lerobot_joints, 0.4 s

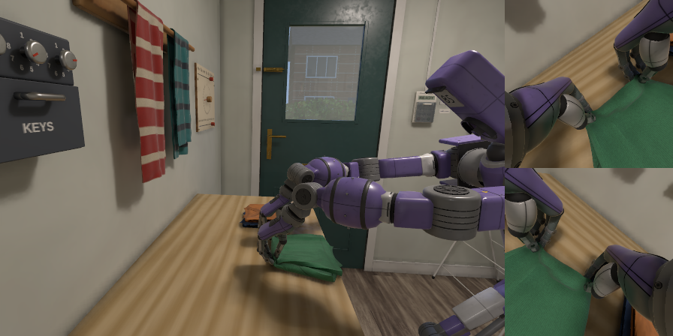R joints 112 13 -75 47 62 -62 30, 730 -69 36, -9 4 -100, 99 12 -8, 0, tips 13 42 122, 22 56 125, 5 59 126, -12 52 122. L joints 118 14 -90 46 77 -55 30, 730 60 36, -10 -9 -99, -99 15 9, 0, tips 17 -42 123, 16 -58 126, 4 -55 124, -13 -50 122. Torso joints 338. Base. Camera 757 766 449, 6 -98 -21, -100 -6 2
{"right_j1.pos": 112.4, "right_j2.pos": 13.1, "right_j3.pos": -75.2, "right_j4.pos": 47.3, "right_j5.pos": 61.7, "right_j6.pos": -62.3, "right_j7.pos": 29.7, "right_grip.pos": 0, "right_thumb_x.pos": 13.1, "right_thumb_y.pos": 42.4, "right_thumb_z.pos": 122.3, "right_index_x.pos": 22.4, "right_index_y.pos": 56.2, "right_index_z.pos": 125.3, "right_middle_x.pos": 4.8, "right_middle_y.pos": 59.2, "right_middle_z.pos": 125.6, "right_ring_x.pos": -12.2, "right_ring_y.pos": 51.9, "right_ring_z.pos": 121.8, "left_j1.pos": 117.8, "left_j2.pos": 13.7, "left_j3.pos": -89.5, "left_j4.pos": 46.2, "left_j5.pos": 77.3, "left_j6.pos": -55.1, "left_j7.pos": 29.6, "left_grip.pos": 0, "left_thumb_x.pos": 17.4, "left_thumb_y.pos": -42.4, "left_thumb_z.pos": 123.1, "left_index_x.pos": 16.0, "left_index_y.pos": -57.5, "left_index_z.pos": 126.1, "left_middle_x.pos": 4.1, "left_middle_y.pos": -54.8, "left_middle_z.pos": 124.2, "left_ring_x.pos": -12.6, "left_ring_y.pos": -50.0, "left_ring_z.pos": 122.0, "t1.pos": 338.3, "forward.pos": 0.0, "left.pos": 0.0, "turn_left.pos": 0.0}

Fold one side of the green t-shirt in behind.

{"right_j1.pos": 112.3, "right_j2.pos": 11.4, "right_j3.pos": -75.0, "right_j4.pos": 43.5, "right_j5.pos": 61.0, "right_j6.pos": -59.7, "right_j7.pos": 28.2, "right_grip.pos": 0, "right_thumb_x.pos": 18.7, "right_thumb_y.pos": 65.4, "right_thumb_z.pos": 111.3, "right_index_x.pos": 19.6, "right_index_y.pos": 40.7, "right_index_z.pos": 118.2, "right_middle_x.pos": 4.3, "right_middle_y.pos": 50.1, "right_middle_z.pos": 120.9, "right_ring_x.pos": -12.2, "right_ring_y.pos": 52.5, "right_ring_z.pos": 121.8, "left_j1.pos": 117.1, "left_j2.pos": 11.9, "left_j3.pos": -88.8, "left_j4.pos": 41.9, "left_j5.pos": 77.2, "left_j6.pos": -53.0, "left_j7.pos": 27.2, "left_grip.pos": 0, "left_thumb_x.pos": 18.6, "left_thumb_y.pos": -67.1, "left_thumb_z.pos": 111.1, "left_index_x.pos": 19.6, "left_index_y.pos": -37.6, "left_index_z.pos": 117.8, "left_middle_x.pos": 4.6, "left_middle_y.pos": -47.9, "left_middle_z.pos": 120.8, "left_ring_x.pos": -12.6, "left_ring_y.pos": -50.0, "left_ring_z.pos": 122.0, "t1.pos": 338.3, "forward.pos": 0.1, "left.pos": -0.2, "turn_left.pos": 0.0}
